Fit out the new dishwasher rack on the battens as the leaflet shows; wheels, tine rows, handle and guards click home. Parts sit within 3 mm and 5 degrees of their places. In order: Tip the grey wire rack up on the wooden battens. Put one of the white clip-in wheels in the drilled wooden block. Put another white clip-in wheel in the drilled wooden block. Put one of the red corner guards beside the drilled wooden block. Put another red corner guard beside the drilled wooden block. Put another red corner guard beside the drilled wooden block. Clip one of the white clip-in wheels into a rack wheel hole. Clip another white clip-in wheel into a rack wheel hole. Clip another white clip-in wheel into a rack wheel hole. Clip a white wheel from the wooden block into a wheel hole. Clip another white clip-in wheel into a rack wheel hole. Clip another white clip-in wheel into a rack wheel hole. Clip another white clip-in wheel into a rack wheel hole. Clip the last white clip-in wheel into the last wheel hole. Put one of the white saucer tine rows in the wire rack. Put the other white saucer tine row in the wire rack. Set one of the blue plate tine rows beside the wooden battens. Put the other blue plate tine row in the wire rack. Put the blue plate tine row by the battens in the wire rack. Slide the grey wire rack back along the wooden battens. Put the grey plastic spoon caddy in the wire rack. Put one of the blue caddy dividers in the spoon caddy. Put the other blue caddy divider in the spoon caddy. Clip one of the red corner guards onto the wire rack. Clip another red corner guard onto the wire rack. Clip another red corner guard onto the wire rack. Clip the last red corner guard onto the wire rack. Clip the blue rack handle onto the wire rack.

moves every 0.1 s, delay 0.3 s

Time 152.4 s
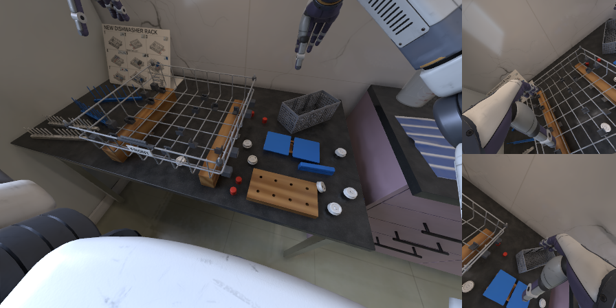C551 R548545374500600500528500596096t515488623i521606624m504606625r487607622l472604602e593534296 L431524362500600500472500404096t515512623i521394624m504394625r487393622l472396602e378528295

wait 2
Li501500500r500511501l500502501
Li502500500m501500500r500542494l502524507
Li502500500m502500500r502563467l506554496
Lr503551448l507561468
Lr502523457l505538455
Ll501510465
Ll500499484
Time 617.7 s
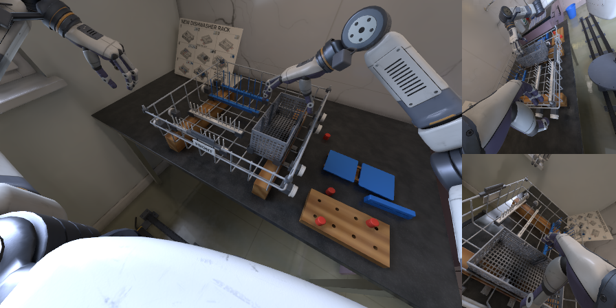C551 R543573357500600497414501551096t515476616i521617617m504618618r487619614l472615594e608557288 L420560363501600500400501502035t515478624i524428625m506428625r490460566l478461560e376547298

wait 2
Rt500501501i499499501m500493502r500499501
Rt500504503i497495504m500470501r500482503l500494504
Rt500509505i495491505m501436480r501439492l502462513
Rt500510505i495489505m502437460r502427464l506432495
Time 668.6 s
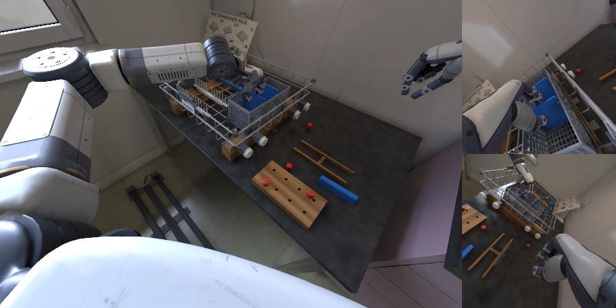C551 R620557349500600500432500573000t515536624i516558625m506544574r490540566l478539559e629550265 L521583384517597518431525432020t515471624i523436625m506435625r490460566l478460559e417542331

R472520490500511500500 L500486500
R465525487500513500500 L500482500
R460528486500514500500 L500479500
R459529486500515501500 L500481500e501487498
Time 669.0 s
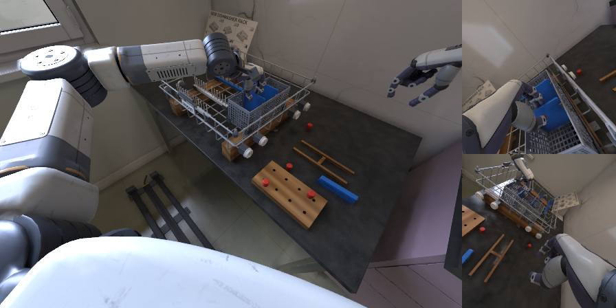C551 R614562347500600500437500578023t515520624i515574625m506544574r490540566l478539559e631553261 L521580384517597517431525432020t515471625i523436625m506435625r490460566l479461560e417541331

R458529485500516501500 L500485500e502490499
R459528485500515501500 L500491499
R458529487500514500500 L500496499
R457530489500512500500
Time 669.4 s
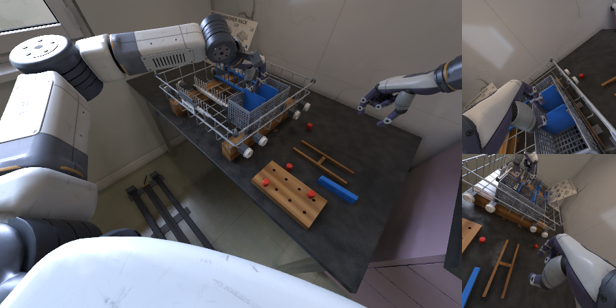C551 R600572342501600500453500588025t515519624i515575625m506544574r490540566l478539559e635559252 L521573384518597518431525432020t515471625i523436625m506435625r490460566l479461560e418537330

R457529492500508501500
R457529496500504501500
R456530499e488513522
R458529500
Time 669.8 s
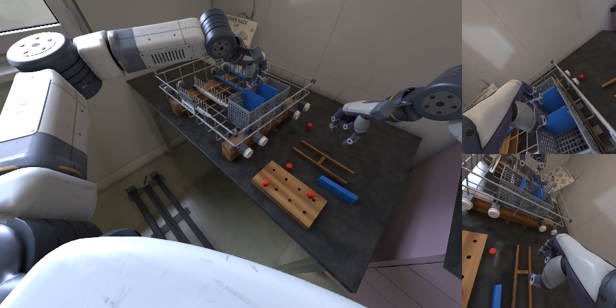C551 R579586335501600500473500596025t515519624i515575625m506544574r490540566l478539559e635564250 L521570384517597518431525432020t515471625i523436625m506435625r490460566l479461560e418536330

R464528500
R472528499
R483525499 L501500500
R492521500
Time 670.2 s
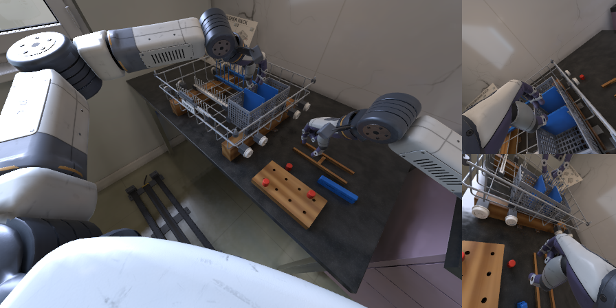C551 R561599335500600500476500597025t515519624i515575625m506544574r490540566l478539559e630570258 L521570384517597518431525432020t515471624i523436625m506435625r490460566l479461560e418536330

R498515500
R500508500
R500503500
hold
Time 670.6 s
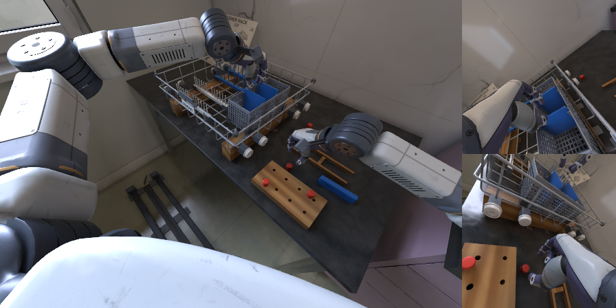C551 R554609334500600500475500597025t515519624i515575625m506544574r490540566l478539559e626576262 L521570384517597518431525432020t515471625i523436625m506435625r490460566l479461560e418536330

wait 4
R501505500
R501512500500501500500
R501519500
R500523500
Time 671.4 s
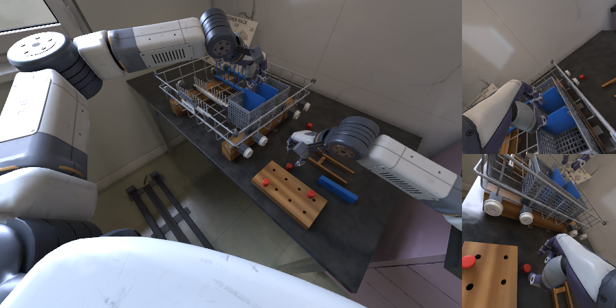C551 R554610334500600500475500597025t515519624i515575625m506544574r490540566l478539559e626577261 L521570384517597518431525432020t515471624i523436625m506435625r490460566l479461560e418536330

R500521500
R501518500
R501513501
R500509500
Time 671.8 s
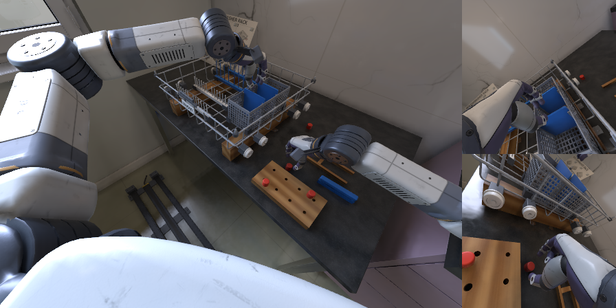C551 R555617334500600500476500597025t515519624i515575625m506544574r490540566l478539559e626580260 L521570384517597518431525432020t515471624i523436625m506435625r490460566l479461560e418536330

R499504500
hold
hold
Rt500506500i500496500
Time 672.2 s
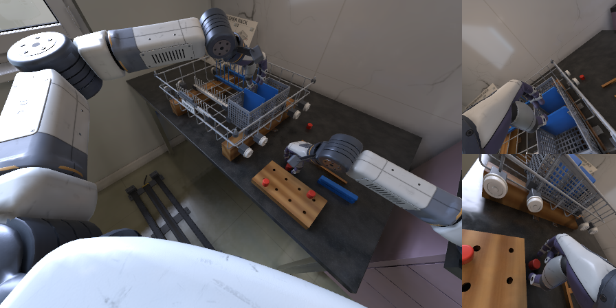C551 R555623335500600500476500597025t515519624i515575625m506544574r490540566l478539559e625583258 L521570384517597518431525432020t515471625i523436625m506435625r490460566l479461560e418536330

hold
Rt500506500i500496500
Rt500505500i499496500
Rt500504500i499496500
Rt500504500i500496500
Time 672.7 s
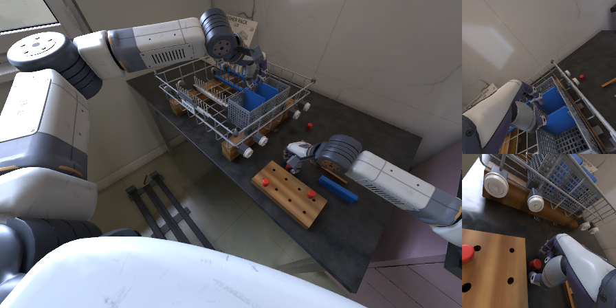C551 R555624335500600500476500597020t515523624i515572625m506543574r490540566l478539559e625583258 L521570384517597518431525432020t515471625i523436625m506435625r490460566l479461560e418536330

Rt500504500i500495500
Rt500504500i500495500
Rt500504500i500495500
Rt500500499i500499500
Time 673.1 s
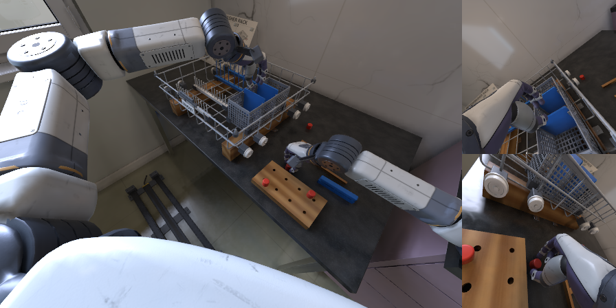C551 R555624335500600500476500597012t515528624i515568625m506543574r490540566l478539559e625583258 L521570384517597518431525432020t515471625i523436625m506435625r490460566l479461560e418536330

Rt501504499i501495499m500500499r500500499
Rt501509497i502491497m500500497r500500497l501500497
Rt501510497i502490497
Rt500511497m500500497r500500497
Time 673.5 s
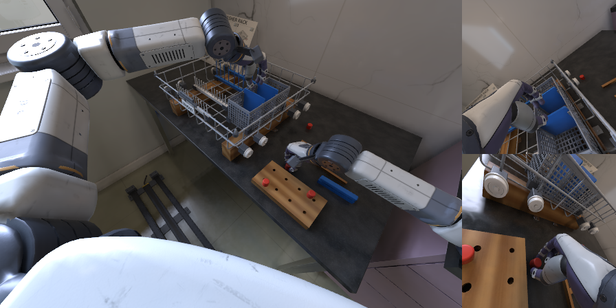C551 R555624335500600500476500597008t515531625i515565626m506543574r490540566l478539559e625583258 L521570384517597518431525432020t515471625i523436625m506435625r490460566l479461560e418536330

Ri501491497m500500497r500500497l501500498
Rm500500497r500500497l501501498
Rt502510497m500500497r500500497l500500498
Rm500500497r500500497l500500498 L500499500
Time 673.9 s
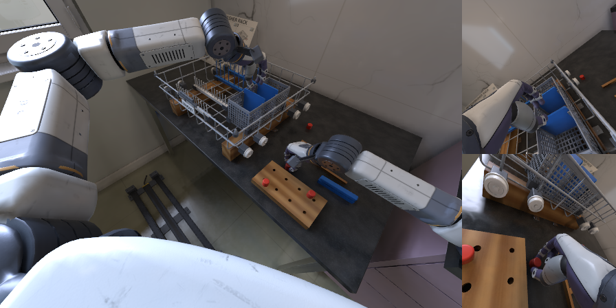C551 R555624335500600500476500597006t515532624i516563625m506544572r490540563l479539557e625583258 L521570384517597518431525432020t515471625i523436625m506435625r490460566l479461560e418536330

R500497500 L500495500
R500491500m500500497r500501498l500501498 L500490500
R501481500e503488504 L500486500
R504473502 L500484500
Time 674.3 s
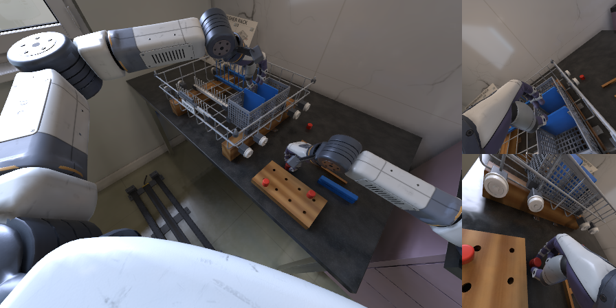C551 R555624335500600500476500597006t516532624i516563625m506544567r491540559l479540554e625583258 L521570384517597518431525432020t515471624i523436625m506435625r490460566l479461560e418536330

R510467506500502500500t500509498m500501498r499501499l500501499 L500484500
R518464511499504500500 L500488500
R528464517499506499500 L500494500
R534466521500506499500r500501499 L500498500
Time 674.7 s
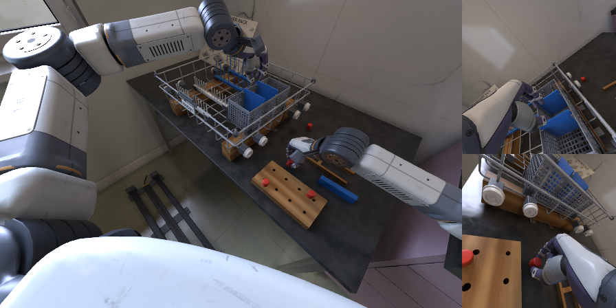C551 R555618335500600500476500597006t516532624i516564625m506544565r491540558l479540552e627579260 L521566384517597517431525432020t515471624i523436625m506435625r490460566l479461560e418534330

R536468523500507499500
R537468524500507499500
R536468524500507499500
R536468523500508499500
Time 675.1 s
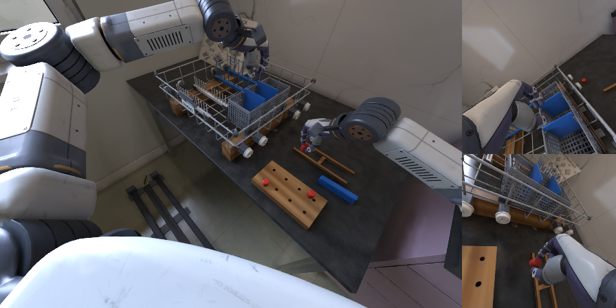C551 R564603340501600500483501598007t515532624i516563625m506545563r490541557l478541551e628572261 L521562384517597517431525432020t515471625i523436625m506435625r490460566l479461560e419532330

R536467523500508499500t501511497i501490498r500501499
R537468523500507499500
R535470521500507499500i501489497e497481509
R532472520500506499500t501510497
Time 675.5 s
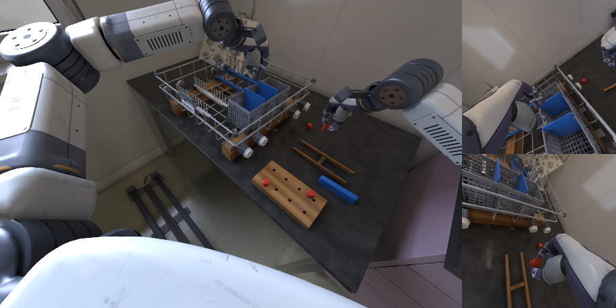C551 R582587352502600499495501600007t515532624i516563625m506545563r490542556l478541551e629565264 L521562384517597518431525432020t515471625i523436625m506435625r490460566l479461560e419532330

R524478515500505499500
R516486510500503500500
R508494505
R503498502501501499500
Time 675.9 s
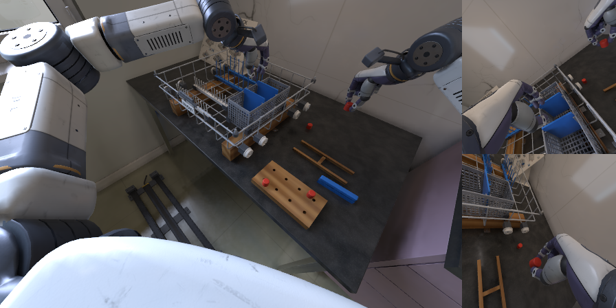C551 R597574361502600498505502600006t516533624i515564625m506545563r490543556l478541551e627557268 L521562384517597518431525432020t515471625i523436625m506435625r490460566l479461560e419532330

R500500500
hold
B500500501
B500500510
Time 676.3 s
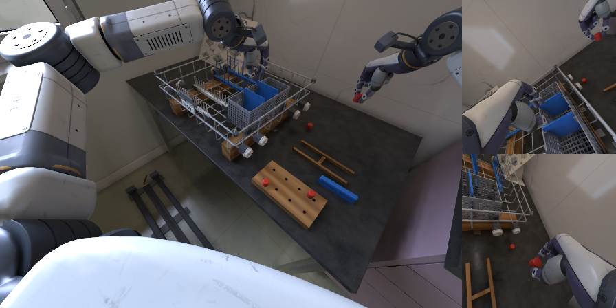C551 R602570364503600498508501600006t516532624i515563625m506545563r490543556l478541551e626555270 L521561384517597518431525432020t515471624i523436625m506435625r490460566l479461560e419532330

B500500527
B500499544
B500499555
B499500560
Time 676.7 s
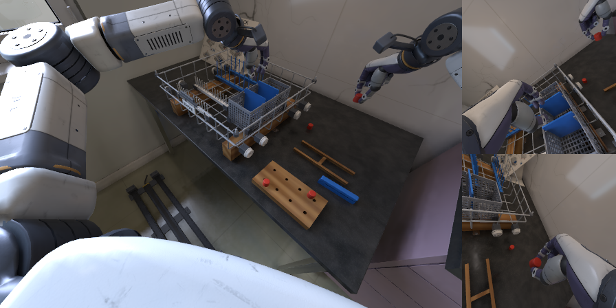C551 R601570364503600499508501600006t516532624i515563625m506545563r490543556l478541551e626555270 L521561384517597518431525432020t515471625i523436625m506435625r490460566l479461560e418532330

B500500556
B500500546
R502500500500500501500 B500500530
hold
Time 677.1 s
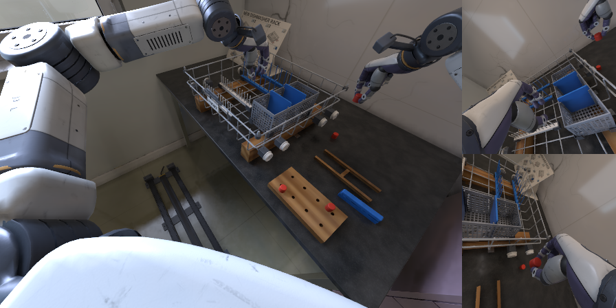C551 R601570364503600499508501600006t516532624i515563625m506545563r490543556l478541551e624555272 L521562384517597518431525432020t515471624i523436625m506435625r490460566l479461560e416532328

hold
hold
hold
hold
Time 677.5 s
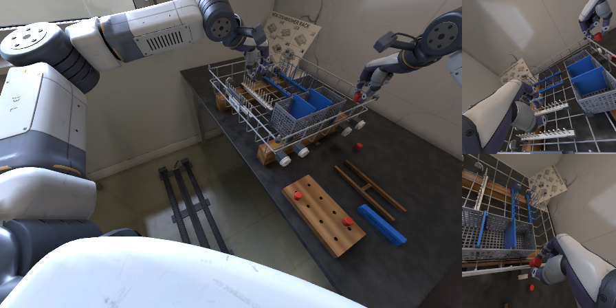C551 R602570364503600498508501600006t516532624i515563625m506545563r490543556l478541551e626555270 L521561384518597518431525432020t515471624i523436625m506435625r490460566l479461560e419532330

hold
hold
R501500500
R506499504500501500500
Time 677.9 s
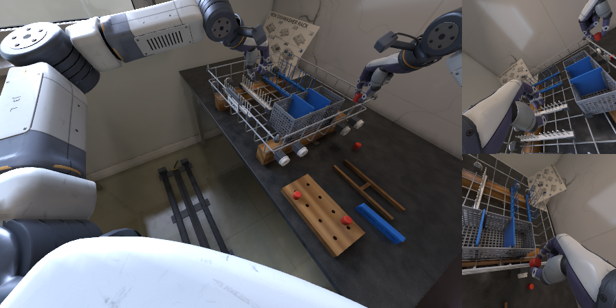C551 R601570364502600499508501600006t516532624i515563625m506545563r490543556l478541551e626555270 L521561384517597518431525432020t515471624i523436625m506435625r490460566l479461560e419532330

R514498509500503500500
R526497516500505499500
R536496522500507499500
R541495526500508499500
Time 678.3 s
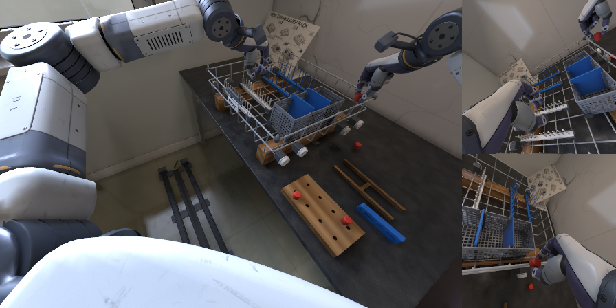C551 R603570365502600499509501600006t516532624i515563625m506545563r490543556l478541551e626555270 L521561384517597518431525432020t515471624i523436625m506435625r490460566l479461560e419532330

R543494527500508499500
R540496525500508499500
R535499522500507499500
R524504515500505499500
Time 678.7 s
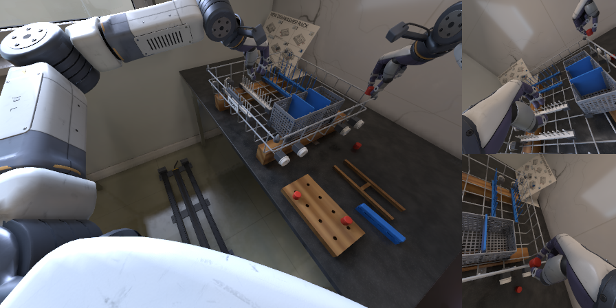C551 R614569372503600498516502599006t516532624i515563625m506545563r490543556l478541551e622552275 L521561384517597518431525432020t515471624i523436625m506435625r490460566l479461560e419532330

R513509509501503499500
R506509504
R502507501
R500503500500500499500
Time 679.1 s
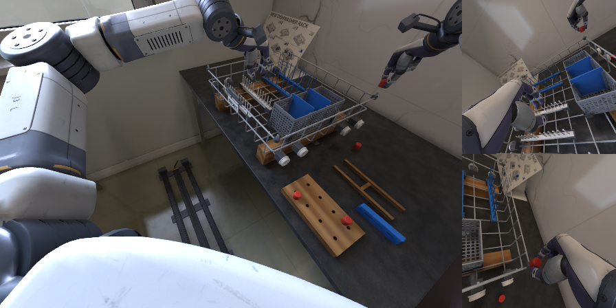C551 R631568382503600497527503596006t516532624i515563625m506545563r490543556l478541551e614546283 L521562384517597518431525432020t515471624i523436625m506435625r490460566l479461560e419532330

R500501500
hold
hold
Rt500510497i502489497
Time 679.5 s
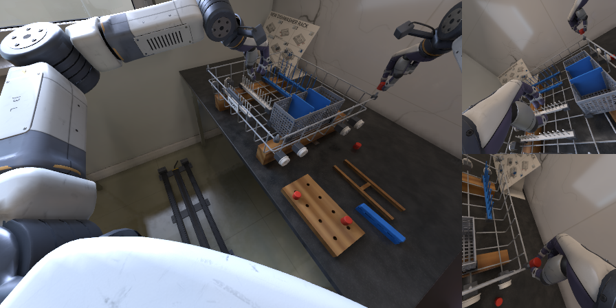C551 R632571383504600497529501596006t516532624i515563625m506545563r490543556l478541551e614548284 L521561384517597518431525432020t515471624i523436625m506435625r490460566l479461560e419532330

hold
hold
R500501500
R500502499
R500504499499500501500
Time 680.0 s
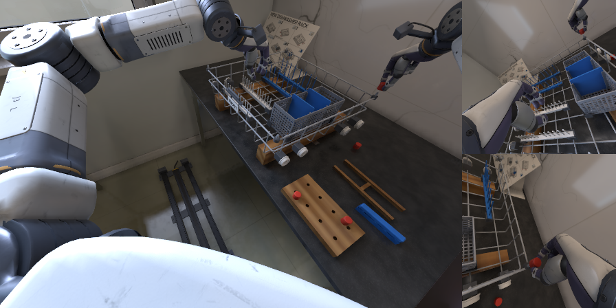C551 R633571383504600497528501596007t515532624i515563625m506545563r490543556l478541551e614548284 L521561384517597518431525432020t515471624i523436625m506435625r490460566l479461560e419532330

R500505499
R500505500
R500506500
R500506500
